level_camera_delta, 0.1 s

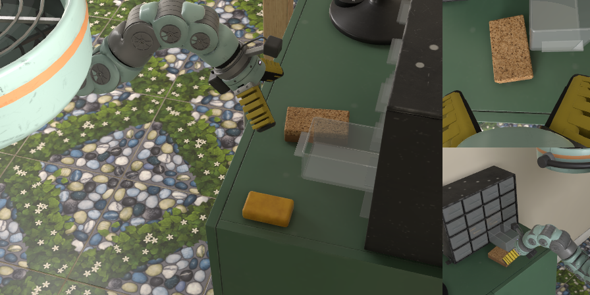R 42 801 860, 61 79 -10, -17 1 -99, 87. Camera 1672, -4 73 69, 100 6 0

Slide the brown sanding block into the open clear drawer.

R511513500
